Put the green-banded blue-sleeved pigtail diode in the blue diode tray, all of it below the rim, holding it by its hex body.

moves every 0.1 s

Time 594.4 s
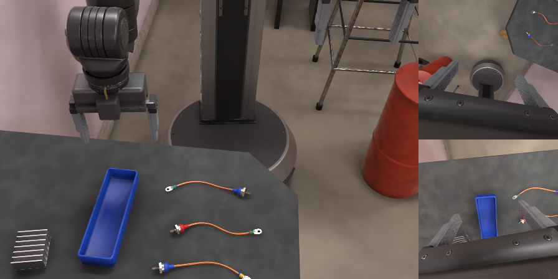C547 R462645384500600500600500503110e460597462 L560603399500600500400500497110e595513446

R500500500500500500460
R504499500499498500460
R509497499498495499460
R519495497497488498500
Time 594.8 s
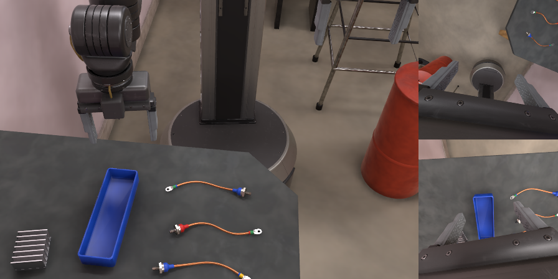C547 R464644384501600498600499508087e461597462 L560603399500600500400500497110e595513446

R530493496495481497460
R541490494494475496462
R550489493493470496500
R554488492493466497500
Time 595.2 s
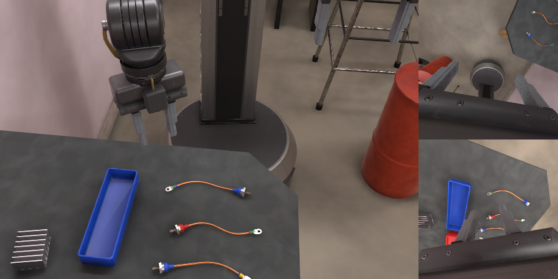C547 R482640381508599491589497545042e468597463 L560603399500600500400500497110e595513446

R556489493495465497500
R556489492497465497500
R556490492498465498500
R550492493497469498500
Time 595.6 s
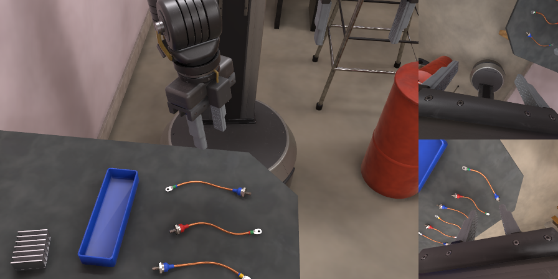C547 R505636377515599492556498583042e478587457 L560603399500600500400500497110e595513446

R543494495497474497500
R532496496497480497500
R520497497498487498500
R510499499498493499500
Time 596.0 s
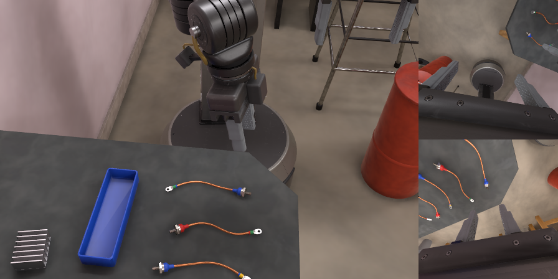C547 R517635375520598493533500594042e482577453 L560603399500600500400500497110e595513446

hold
R500500500500500500500
hold
R500500500
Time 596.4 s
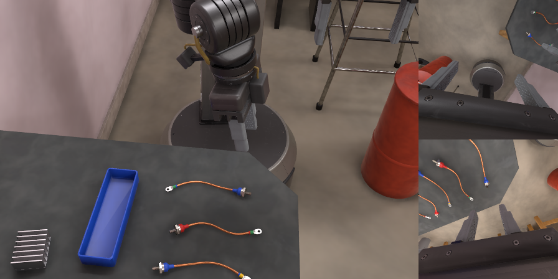C547 R517635375520598493533500595042e483576452 L560603399500600500400500497110e595513446

hold
R500504500e500506501 L500504501e500504500
R500511500e500513501 L500511501e500511500
R500519501e500521501 L500519500e500519500
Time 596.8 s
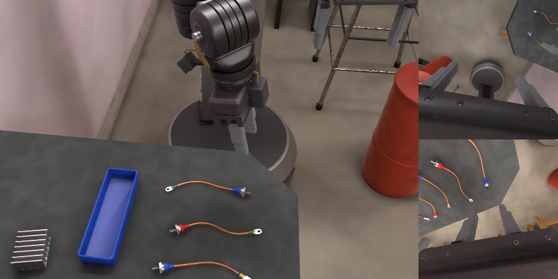C547 R517638375520598493533500594042e483579452 L560606399500600500400500497110e595515446

R500524500e500522500 L500524499e500524499
R500528500e499522500 L500528500e500527499
R500527500e499522499 L500527500e500526499
R500524500e500522500 L500524500e500524500
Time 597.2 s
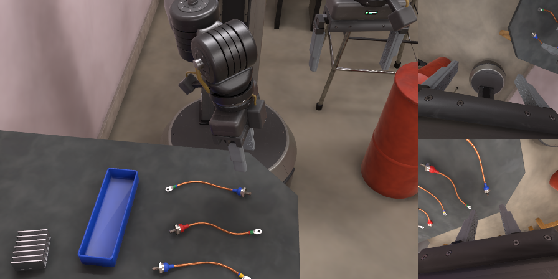C547 R517649375520598493533500594042e483588452 L560617399500600500400500497110e595525446

R500522500e500522500 L500522500e500522500
R500522500e500523500 L500522501e500522500
R500523500e500524500 L500523500e500523500
R500524500e500524501 L500524500e500524500
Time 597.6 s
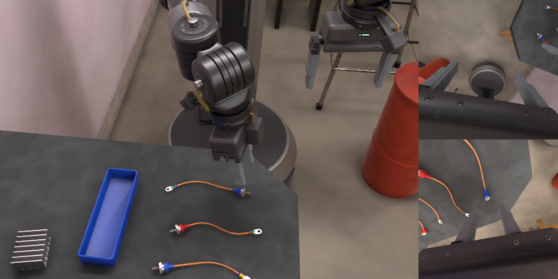C547 R517659375520598493533500594042e483597452 L560627399500600500400500497110e595535446

R500522500e500523501 L500522500e500522500
R500517500e500523501 L500517500e500519501
R500510501e500519501 L500510500e500513501
hold
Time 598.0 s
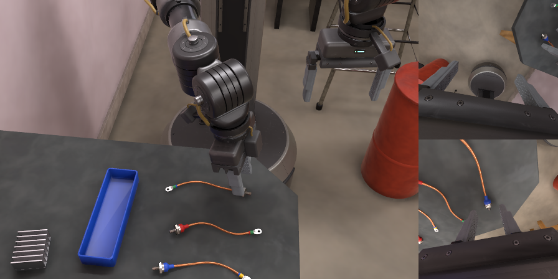C547 R517665375520598493533500594042e483607453 L560633399500600500400500497110e595543446

R500500500
hold
hold
hold
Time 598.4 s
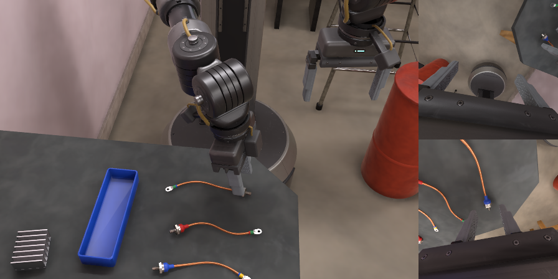C547 R517665375520598493533500594042e483607452 L560633399500600500400500497110e595543446

R500503500
R501506500
R502510500
R503513500
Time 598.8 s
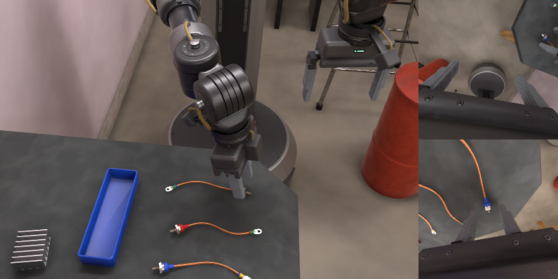C547 R518668375520598493533500595042e483606452 L560633399500600500400500497110e595543446

R504514499
R503512499
R502509499
R501505500
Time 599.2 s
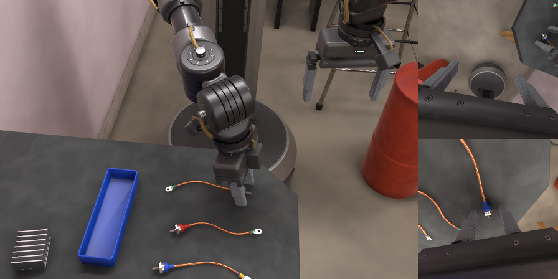C547 R519673375520598493533500594042e483602450 L560633399500600500400500497110e595543446

R501502500
hold
hold
hold
R500500500500500500460
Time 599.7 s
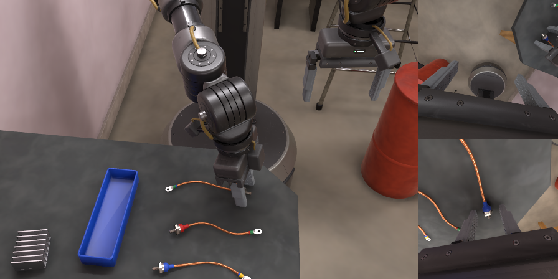C547 R519673375520598493533500594042e483601450 L560633399500600500400500497110e595543446

R500500500500500500460
R500500500500500500460
hold
R500500500500500500473
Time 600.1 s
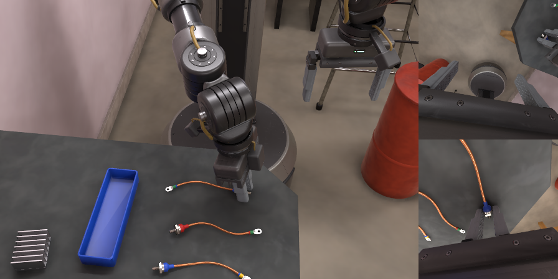C547 R519673375520598493533500594018e483600449 L560633399500600500400500497110e595543446

hold
R500498500
R500495501
R499490500500498500500
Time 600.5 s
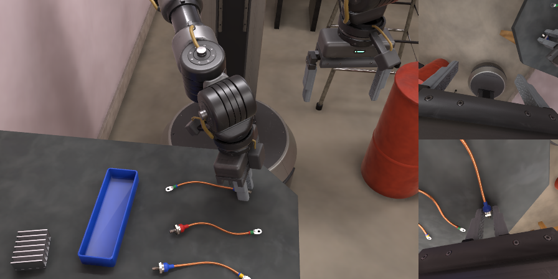C547 R519672375520598493533500595018e483601450 L560633399500600500400500497110e595543446

R498483500500495501500
R496474499499492502500
R495467499498489502500
R492462498497484503500
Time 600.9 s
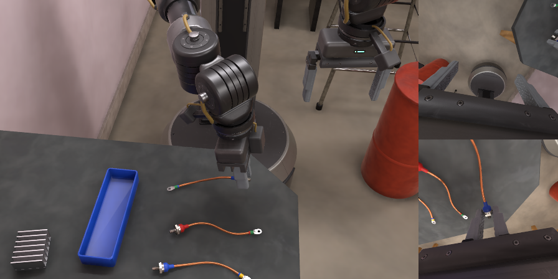C547 R518660374518598493520503598018e482603450 L560633399500600500400500497110e595543446

R488459497497480503500
R484459496496477504500
R481461495495475504500
R479466494495474505500
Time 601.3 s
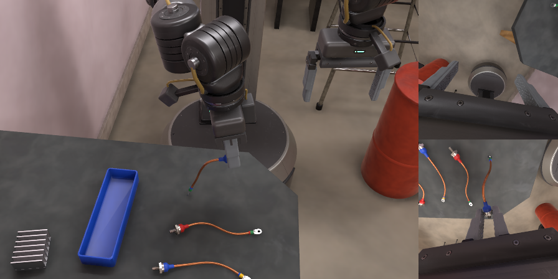C547 R511644372514599492486510599018e480599448 L560633399500600500400500497110e595543446

R476473493495474505500
R471478491495473505500
R467483490496473505500
R464487489496473505500e479485491
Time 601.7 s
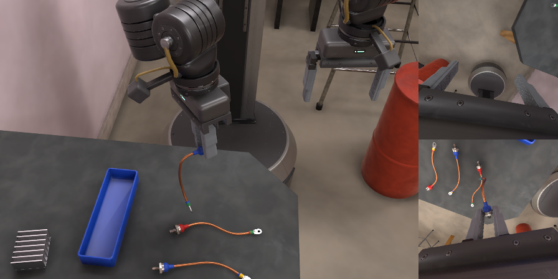C547 R499636369510599491449513585018e474592444 L560633399500600500400500497110e595543446

R461491489496474505500
R458495488496474505500
R456496486496473505500
R455499486497473506500
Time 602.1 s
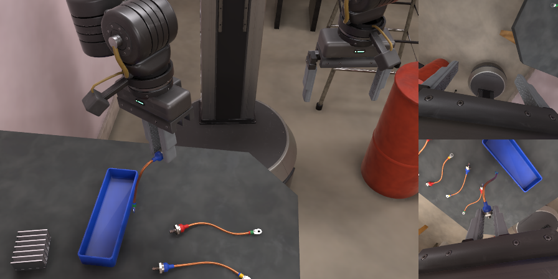C547 R481634364507599489420512559018e463585441 L560633399500600500400500497110e595543446

R455500487498474506500
R457501487498475506500
R461501488498477505500
R466501489499480505500e490493499
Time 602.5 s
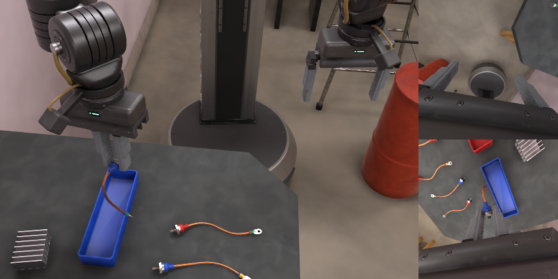C547 R464634360503599489404506528018e453576439 L560633399500600500400500497110e595543446

R473501491499484504500e493497500
R480501494499488503500e496499499
R487500496499492502500e498499499
R493500498500495501500
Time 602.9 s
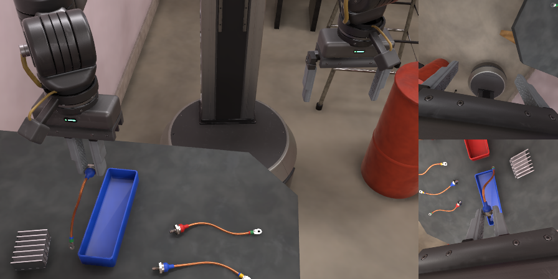C547 R456635357502599489401503513018e451575439 L560633399500600500400500497110e595543446

R497500499
L500500501
hold
hold
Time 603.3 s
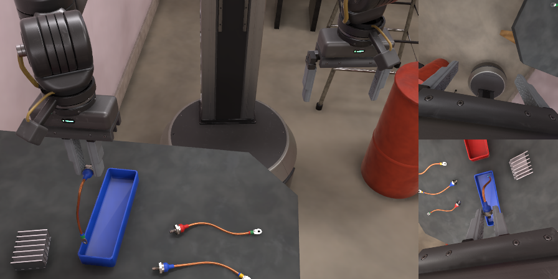C547 R456635357502599489401503512018e451574439 L560633399500600500400500497110e595542446

hold
hold
R501500500
hold
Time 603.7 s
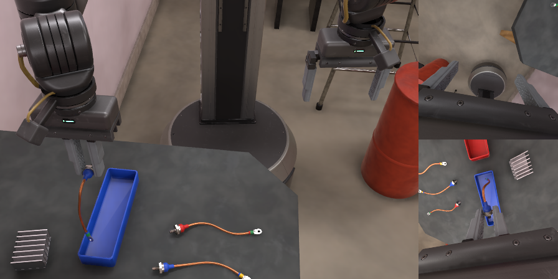C547 R456635357502599489401503512018e451574439 L560633399500600500400500497110e595542446

hold
hold
hold
hold
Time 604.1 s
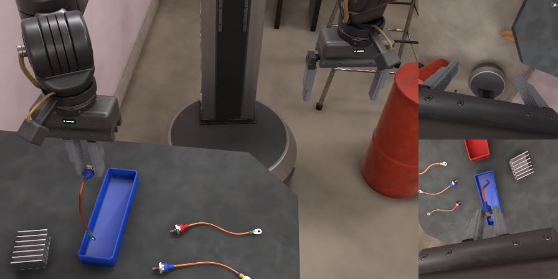C547 R456635357502599489401503512018e451574439 L560633399500600500400500497110e595542446

hold
hold
R501503501e501508500
R502507502e501514501
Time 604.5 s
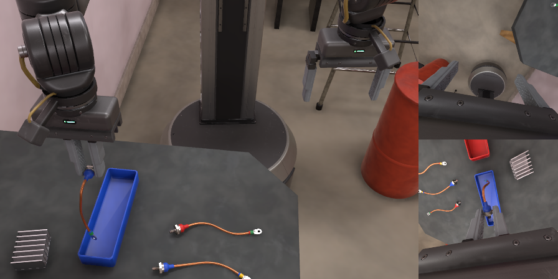C547 R456636357502599489401503512018e451575439 L560633399500600500400500497110e595542446

R502513504501499500500e501516502
R502517507503499500500e503515502
R503523513505500500500e502515502
R504526518507500500500e502514502
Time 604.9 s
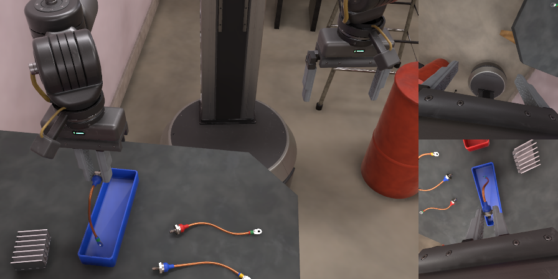C547 R457644361502600494401502511018e452582440 L560633399500600500400500497110e595543446

R503526523510500500500e501511503
R503525527512500500500e501509503
R503524528512500500500e501509502
R503523527511500500500e501515504
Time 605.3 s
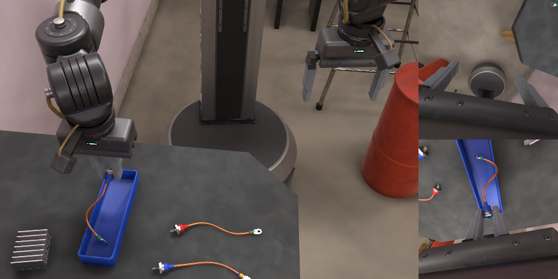C547 R459654372502599510401501512018e453586441 L560633399500600500400500497110e595543446

R502522523509500500500e502521506
R502522519506500500500e501521506
R501522514504500500500e501515505
R501520509e501511503
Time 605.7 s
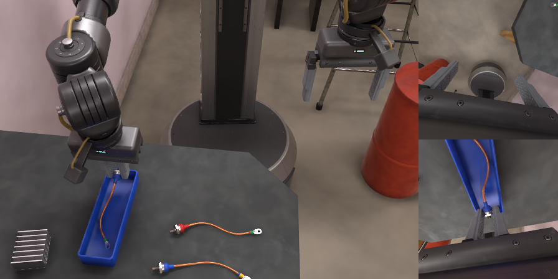C547 R459663379502598518401500512018e453594443 L560633399500600500400500497110e595543446

R501518505
R500517503
R500514501498500500500
R500510500
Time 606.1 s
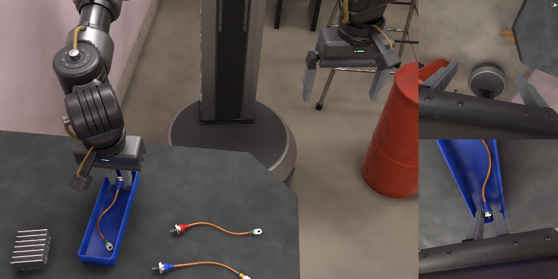C547 R460670380502599517401500512018e453597444 L560633399500600500400500497110e595543446

R500508500
R500504500499500500500
R500502500
hold
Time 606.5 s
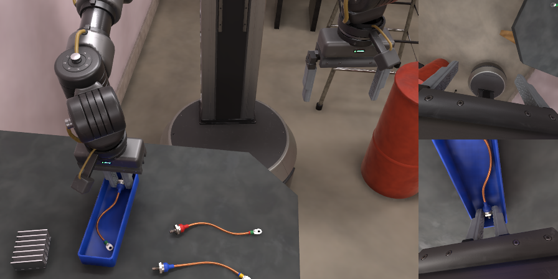C547 R460672380502599516401500512018e453599445 L560633399500600500400500497110e595543446

hold
hold
hold
R500500500500500500510
R500500500500500500507
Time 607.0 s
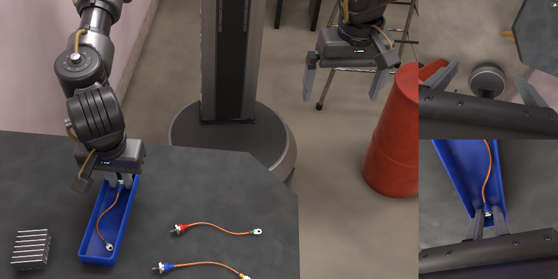C547 R460672380502599516401500512026e453598445 L560633399500600500400500497110e595543446

hold
hold
R501499500
R500496500
R500492499
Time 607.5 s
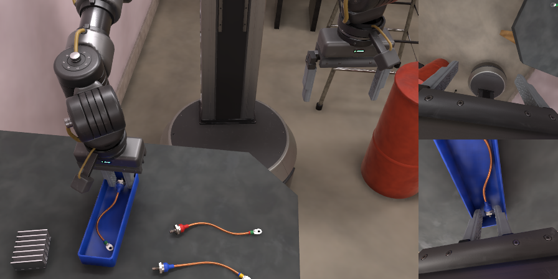C547 R460671379502599515401500512025e453598445 L560633399500600500400500497110e595543446

R499485499
R500477499501500500500
R500469501503500500500
R500464505504500500500
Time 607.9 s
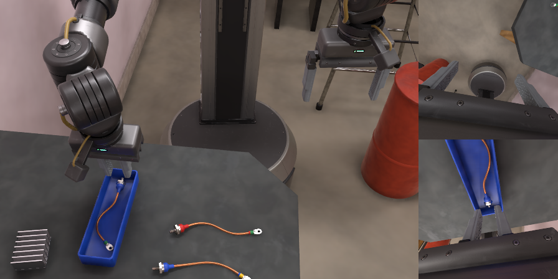C547 R460660379502598518401500512025e453596444 L560633399500600500400500497110e595543446

R499462509505500500500e497483494
R499463511506500500500e494473492
R499470509505500500500e494471492
R499480507e494479495
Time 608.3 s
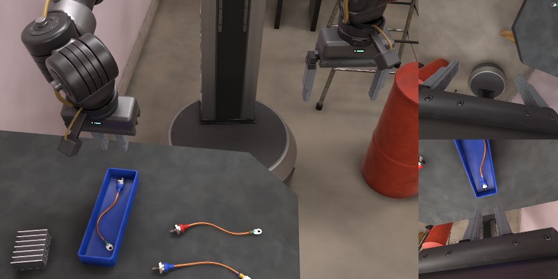C547 R459647383502597524401499511025e451588442 L560633399500600500400500497110e595543446

R500490504502500500500
hold
hold
hold
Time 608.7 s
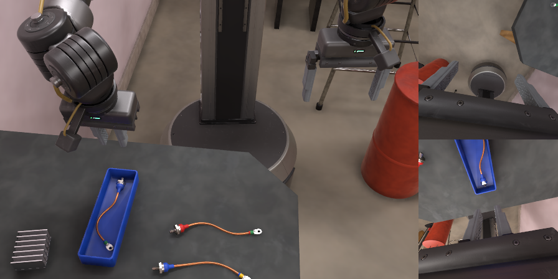C547 R459645383502597525401499512025e450585441 L560633399500600500400500497110e595543446

hold
hold
hold
hold
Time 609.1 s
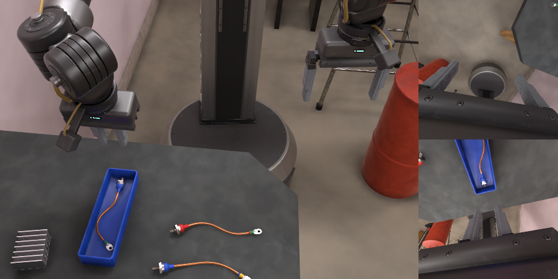C547 R459645383502597525401499511025e450585441 L560633399500600500400500497110e595543446

hold
hold
hold
hold
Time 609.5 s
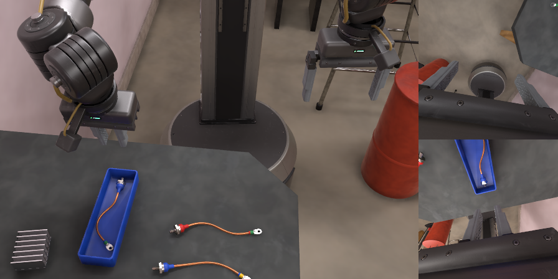C547 R459645383502597525401499511025e450585441 L560633399500600500400500497110e595543446

done
